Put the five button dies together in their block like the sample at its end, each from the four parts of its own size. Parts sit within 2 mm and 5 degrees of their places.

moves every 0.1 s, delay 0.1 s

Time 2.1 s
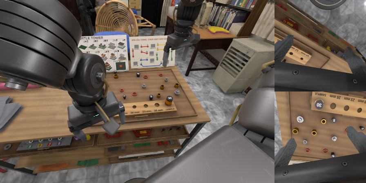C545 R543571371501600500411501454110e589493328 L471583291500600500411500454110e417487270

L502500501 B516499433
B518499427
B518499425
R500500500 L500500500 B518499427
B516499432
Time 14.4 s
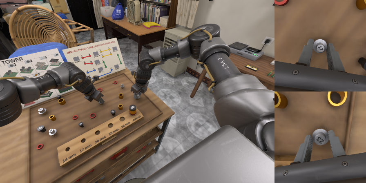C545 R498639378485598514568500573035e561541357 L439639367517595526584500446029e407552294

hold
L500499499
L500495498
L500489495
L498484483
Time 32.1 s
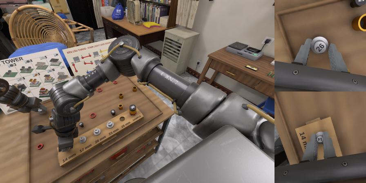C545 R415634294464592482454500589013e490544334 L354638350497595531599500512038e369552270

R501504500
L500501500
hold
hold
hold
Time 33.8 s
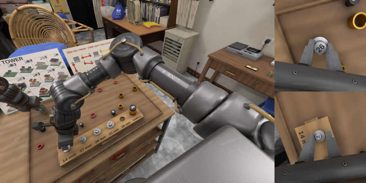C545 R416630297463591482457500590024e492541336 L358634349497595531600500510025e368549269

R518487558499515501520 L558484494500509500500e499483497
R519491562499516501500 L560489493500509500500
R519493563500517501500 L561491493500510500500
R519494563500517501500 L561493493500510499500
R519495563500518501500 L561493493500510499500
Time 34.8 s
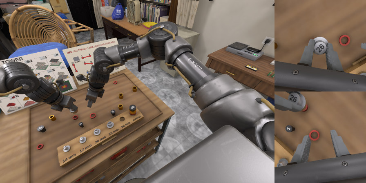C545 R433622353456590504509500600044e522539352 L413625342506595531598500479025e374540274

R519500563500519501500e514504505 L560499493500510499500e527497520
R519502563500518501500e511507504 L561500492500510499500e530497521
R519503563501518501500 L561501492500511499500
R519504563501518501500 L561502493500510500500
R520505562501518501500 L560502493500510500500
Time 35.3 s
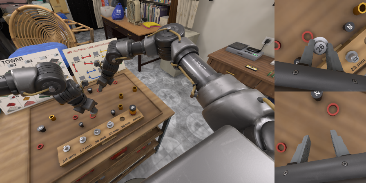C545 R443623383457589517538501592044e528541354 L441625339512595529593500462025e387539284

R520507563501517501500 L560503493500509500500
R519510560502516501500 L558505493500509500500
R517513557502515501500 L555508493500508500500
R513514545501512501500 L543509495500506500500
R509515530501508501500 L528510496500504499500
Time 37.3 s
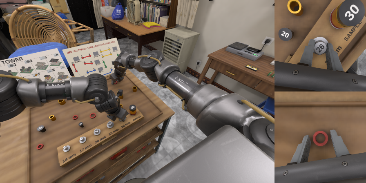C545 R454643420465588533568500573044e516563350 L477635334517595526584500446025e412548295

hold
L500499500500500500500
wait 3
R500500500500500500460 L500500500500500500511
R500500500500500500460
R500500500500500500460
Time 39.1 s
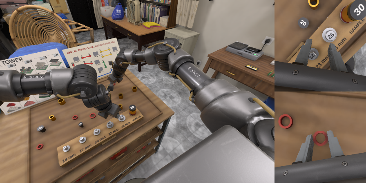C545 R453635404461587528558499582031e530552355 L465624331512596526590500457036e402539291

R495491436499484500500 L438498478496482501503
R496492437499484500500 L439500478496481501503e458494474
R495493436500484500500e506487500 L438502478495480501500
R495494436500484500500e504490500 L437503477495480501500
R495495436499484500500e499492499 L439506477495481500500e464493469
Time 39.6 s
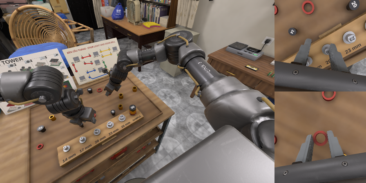C545 R450630375455587518536500593031e539546357 L436622320503597522599500487039e382536280

R495495436499484500500 L439507478496481500500e466491467
R495496436499484500500 L440508478496481500500e468495466
R495496436500484500500 L440507478496481500500
R495497436500485500500 L439509478496482500500
R495498436500485500500 L439510478496482499500
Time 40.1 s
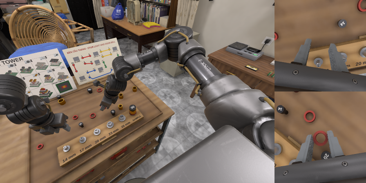C545 R448628348452587507513500599031e536543356 L410625311498599516599500515039e365534264

R496499439499486499500 L441511479496483499500
R496500444499488499500 L446511480497485499500
R497502458499491500500 L459510485498489500500
R498505473500495500500e485503496 L473508490498493500500
R500505487500497500500e493501498 L486505495499496500500
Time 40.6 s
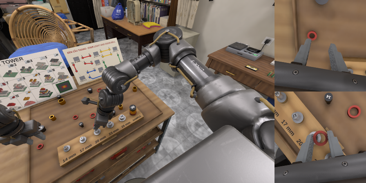C545 R446628319452588496491500600031e526543354 L383630302496599509591499541039e354539248

Re497498499
hold
hold
hold
R500502500 L501508500
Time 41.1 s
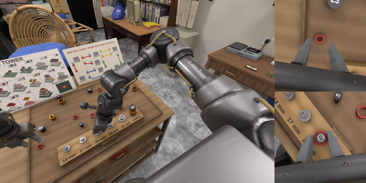C545 R445629314452588494487500599031e524543353 L377632300496600508589500546039e352540246

R500505500 L501515500
R500507500 L501522500e502511506
R500507500 L500524500
R500509500 L501523500
R500511500 L501518499
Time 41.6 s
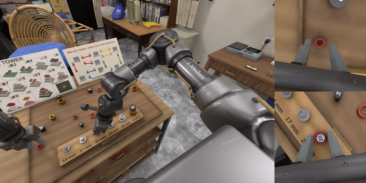C545 R445631314452588494487500599031e524545353 L378640300496600508589500546039e353544247

R500511500 L500512500
R500509500 L500507500
hold
hold
hold
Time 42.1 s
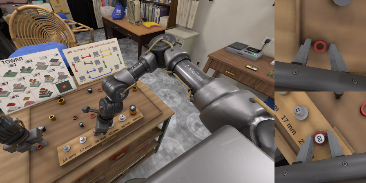C545 R445635314452588494487500599031e523548353 L378645300496600508589500546039e353548248

R500501500500500500511 L500500500500500500461
hold
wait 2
R500500500
hold
R500496500 L500497500
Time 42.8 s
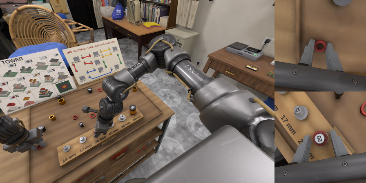C545 R445636314452588494487500599042e523549353 L378645300496600508589500546025e353547248

R500491500500501500500 L501491500500501500500
R499482503500502498500 L508482499500505500500
R496472507501503495500 L520473497500510500500
R490469518501504492505 L534470495500515500500
R484475530501506490500 L544474494500518500500
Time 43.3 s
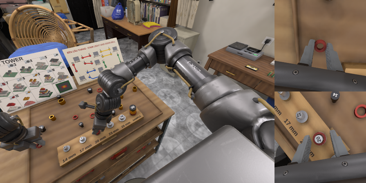C545 R444628316455589495490500599042e522543353 L383637299497600509592500538025e353544248

R479489541501507488500 L549480494499520500500e514482520
R476501546501507488500 L552485495499521500500
R476512546500507488500 L552489494499520500500
R479517542500506490500e466507484 L551493493500518499500
R483518532500505492500 L542497494500514499500
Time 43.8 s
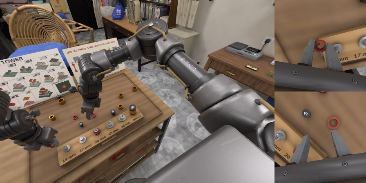C545 R434626336473596500501501600047e511535347 L406629296499600509600501507025e360536257

R489516522501503495500 L529503496500510499500
R494511511501502497500 L515505498
hold
L501501500500500500500
hold
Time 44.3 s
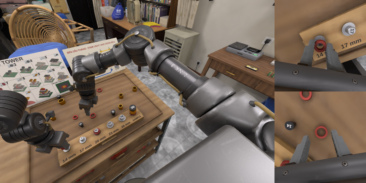C545 R430632343479598501505500600047e502539342 L416630294501600509600500495025e366537265

hold
R501508500 L500502500
R500516500 L500505500
R500523500 L500506500
R500524500 L500507500
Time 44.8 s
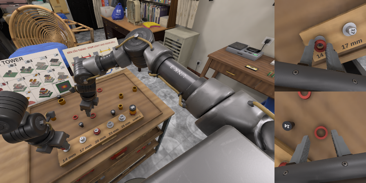C545 R430635343479598501505500600047e501541342 L416631295501600509600500495025e365537265

R500523500 L500509500
R501519499 L500511500
R500512499 L500511500
R500507500 L500509500
L500505500
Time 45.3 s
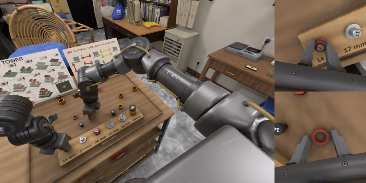C545 R431644343479598501505500600047e500548342 L416636295501600509600500495025e365541265

R500501500
hold
hold
R500500500500500500460 L500501500500500500511
R500500500500500500460
R500500500500500500460
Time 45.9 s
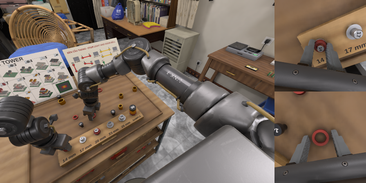C545 R430645343479598501505500600047e500548342 L416636295501600509600500495025e365542266

R500500500500500500460
hold
hold
R500497500 L500496500
R500494500 L500490500
R503487498 L498478503
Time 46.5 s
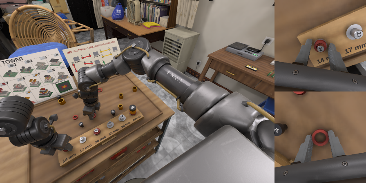C545 R430644343479598501505500600034e500548342 L416636295501600509600500495036e365542266

R508480495 L493465508501500500500e497472490
R517475490 L484460517502500500500e495469485
R527475484 L473465528503500500500e493475483
R534478479 L464477537503500500500e493487486
R537482478 L459490542503500500500e494498491
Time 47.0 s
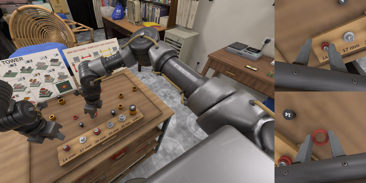C545 R437634339479598502505499600034e506541345 L408621303501599512600500495036e363531261

R539486477 L458500544503500500500e496506497
R540489476 L457507545504500500500e499510502
R538492476 L458512545504500500500
R533496479 L459516543504500501500
R525500484 L460520541504500501500
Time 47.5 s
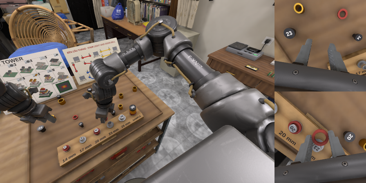C545 R454629329479598502505499600034e519534350 L391621321502599516600499495036e362533260

R516505491 L463522539
R508505496 L469521532503500500500
R503504498 L480517522
L489511512
R500500499 L496506504
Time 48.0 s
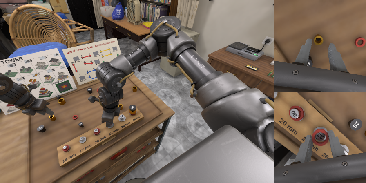C545 R461630324479598501505500600034e523534351 L375631338502598520600499495036e366541266

hold
hold
hold
R500502500 L501506500
R500505500 L501511499
R500506500 L501517499
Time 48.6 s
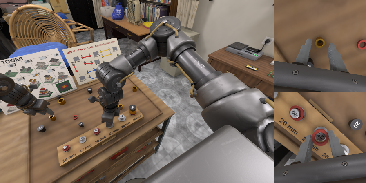C545 R461630324479598501505500600034e522535351 L374632339501598521600500495036e366543267

R500507500 L501519499
R500509500e498503500 L501518499
R500511500 L500514500
R500510500 L500509500
R500509500 L500506500
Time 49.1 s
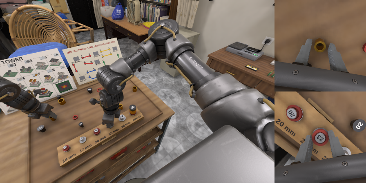C545 R461634324479598501505500600034e521537351 L374640339501598521600500495036e367548268

hold
R500502500
hold
hold
R500501500500500500511 L500500500500500500464
hold
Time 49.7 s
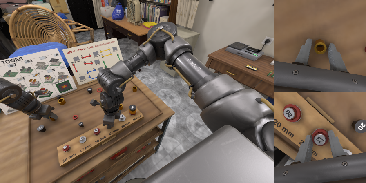C545 R461636324479598501505500600034e521539352 L374641339501598521600500495036e367549268

hold
hold
hold
hold
R500496500 L500497500
R500490500 L500493499
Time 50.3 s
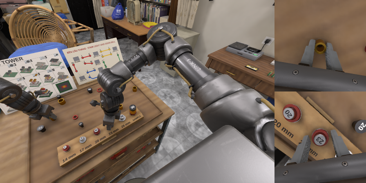C545 R461636324479598501505500600045e521539352 L374641339501598521600500495023e367549268

R499480503500503501500 L504486496500502500500
R496468509500506502500 L510480489500504500500
R491463521500509503505 L519477481500507500500
R485466534500511503500 L527479473500510500500e489480484
R480476545501512503500 L531482468500512500500
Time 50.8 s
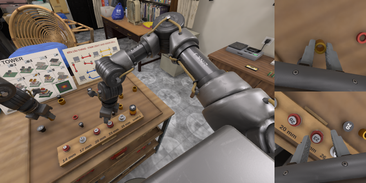C545 R459624329477597503513500599045e524532351 L379634334502598521599500489023e364544265

R476485552501513504500 L534485465500512500500
R475493554501514504500 L534489464499512500500
R475499555501515504500 L535490464499513500500
R475503554502515504500e488509498 L536491464499514499500
R476507554502514504500e484512497 L535492464500513499500
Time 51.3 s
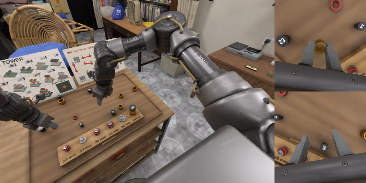C545 R448619354473596510535501594050e525531351 L395628317506598520595501469023e359538257

R475509554503514504500e480513495 L535494464500513499500
R475511554503514504500 L536495463500512500500
R475513553503514504500 L534497466499511500500e504493503
R476515553503514504500 L531499469499510500500e503494504
R477517551503513504500 L523501477499507500500e503498505
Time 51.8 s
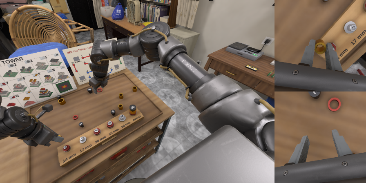C545 R436624380470594519556501583050e514538349 L411625300510598519587501451023e358534254

R479518547503511503500 L514504485500504499500e502502503
R482516538503509502500 L507505493500502499500
R487513526502506502500
R492508514502504501500
R497504506
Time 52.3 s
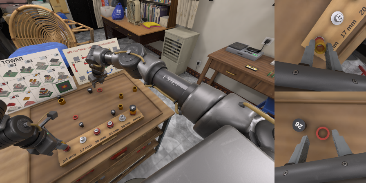C545 R429631398470592526567501574050e497552340 L416627295512598518584500446023e360535256

hold
hold
hold
R500507500 L500502500
R500515501 L500505500
R500523500 L500507500
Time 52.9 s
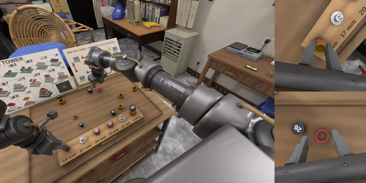C545 R428632399470591528568500573050e494555338 L416627295512598518584500446023e359535256

R500524500 L500506500
R500523500 L500506500
R501518500 L500505499
R500512500 L500505499
R500506501 L500504500
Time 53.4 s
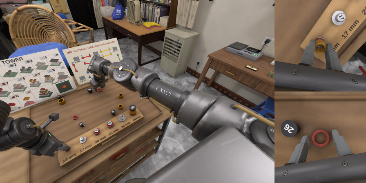C545 R428641399471591528568500573050e491564334 L416630295512598518584500446023e359537256

R500503500 L500503500
hold
hold
hold
R500500500500500500460 L500501500500500500511
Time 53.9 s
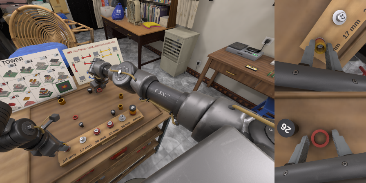C545 R428644399470591528568500573050e490565334 L416631295512598518584500446023e359538256

R500500500500500500460
R500500500500500500460
R500500500500500500460 L501500500
R500500500500500500490
R500500500500500500490
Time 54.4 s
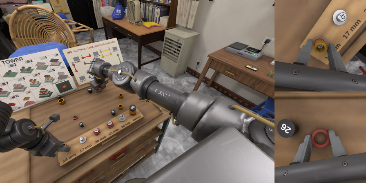C545 R428644399470591528568500573037e490565334 L416632295512598518584500446034e359538256

R500499499500500500490 L500498500
R501494498500499500500 L500493500
R503488496500498500500 L499485501
R510484490500496500500 L497477506500498500500
R515482481499494500500e546475534 L493473512501497500500
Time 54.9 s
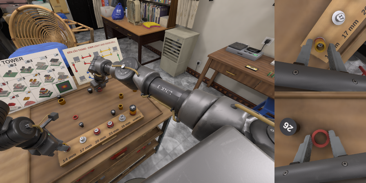C545 R429641398470591528567500574037e493562336 L416628295512598518584500446034e359537256

R521480473499491501500e555478536 L489471521502495499507e501480492
R527481464499488500500 L482474533502493499500
R532481456500486500500 L474476546503491498510
R536488451500484500500 L470485552503490498500
R537489450499484500500 L468489555504490498500
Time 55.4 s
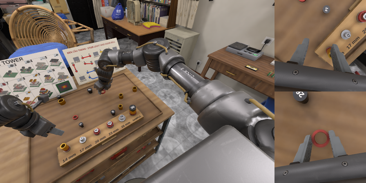C545 R438634385466591523556499583037e517551351 L409617307511597522589500454048e359529253

R538492450499484500500 L467494556504489499500
R538493449499483500500 L467498557505489499500e510503516
R539495449499483499500 L467501557505489499500e513505520
R539495449499483499500 L467504556505489499500e515511524
R538496449499484499500 L467508555505489500500e517517527
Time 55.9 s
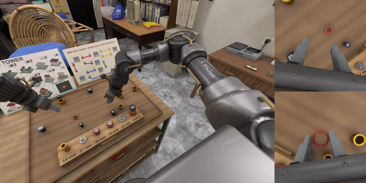C545 R457629359461591513529499596037e541546357 L393614336510595530596499471048e363530259

R537498450499485499500 L468511555505489500500e521518530
R536500452499486499500 L469517554505490500500
R532502458499488499500 L470522553505490500500
R523505470499492499500 L474529546504491500500
R513507483499496499500 L479532536504492501500
